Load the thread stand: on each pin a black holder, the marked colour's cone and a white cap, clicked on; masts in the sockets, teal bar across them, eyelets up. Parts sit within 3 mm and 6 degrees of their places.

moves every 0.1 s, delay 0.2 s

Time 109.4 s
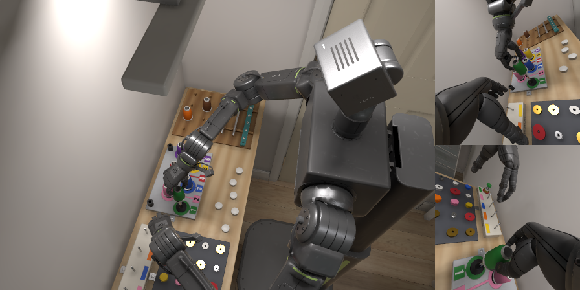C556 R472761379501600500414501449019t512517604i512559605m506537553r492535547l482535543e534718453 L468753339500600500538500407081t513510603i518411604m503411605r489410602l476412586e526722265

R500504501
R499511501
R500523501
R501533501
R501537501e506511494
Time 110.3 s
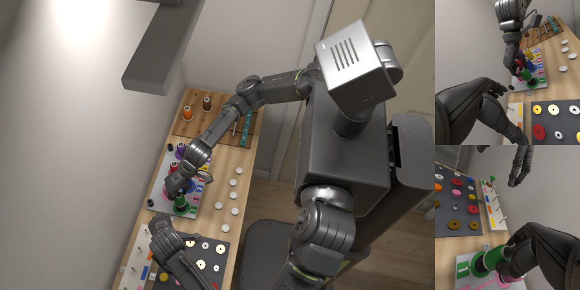C556 R471774379501600500414501449019t512517604i512559605m506537553r492535547l482535543e537722451 L468753339500600500538500407081t513510603i518411604m503411605r489410602l476412586e526722265

R502513500t500499500i500501500r500499500
Rt500499500i500501500r500499500
Rt500498500i500502500
R501500501t500498500i500502500
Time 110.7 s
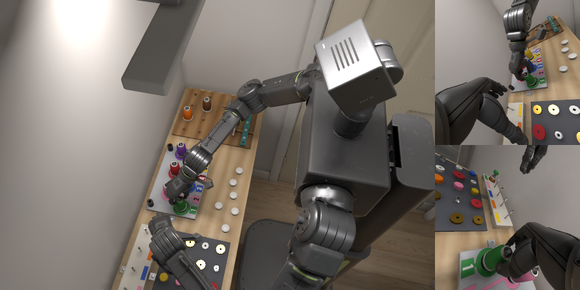C556 R471782379501600500414501449021t512515604i512560605m506537553r492536547l482535543e538724449 L468753339500600500538500407081t513510603i518411604m503411605r489410602l476412586e526722265

Rt500495500i500507500m500500501r500500501l500500501
Rt501495500i501507500m500499505r500499503l500499503
Rt501497500m500500506
Rm500500506r500499505l500499505
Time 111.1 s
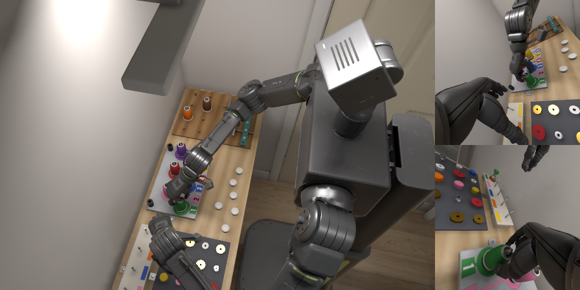C556 R471783379501600500414501449027t512512604i512565605m506537553r492535548l482535544e538725449 L468753339500600500538500407081t513510603i518411604m503411605r489410602l476412586e526722265

R501494500i500501500m500500505
R501484500r500500503l500499503
R509477497t500503500i500499500m499500503r499500503
R523475490t500507500i500494500m499500500r499500501
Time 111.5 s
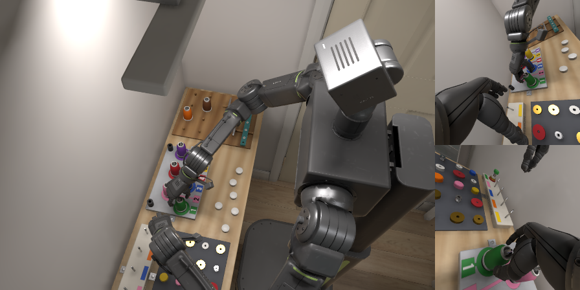C556 R471782379501600500414501449030t513510604i513569605m506537560r492534553l482533549e538725449 L468753339500600500538500407081t513510603i518411604m503411605r489410602l476412586e526722265

R538484483t500503500i500498500m500500501r500500502l501500501
R550500477t500503500i500497500r500500501
R556514474t500499500i500500499e521520495
R559522473500499500500i500499500
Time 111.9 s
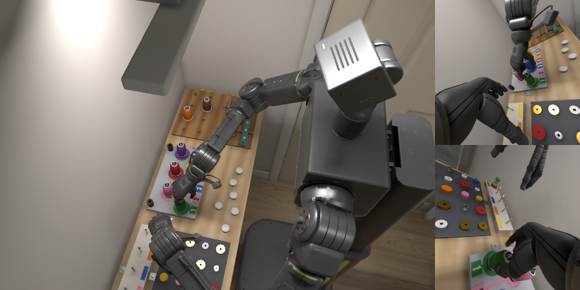C556 R479775376500600500414500449024t513514604i513565605m505537562r492534555l482533550e540725451 L468753339500600500538500407081t513510603i518411604m503411605r489410602l476412586e526722265

R559525472
R558527473
R552526476
R540523482
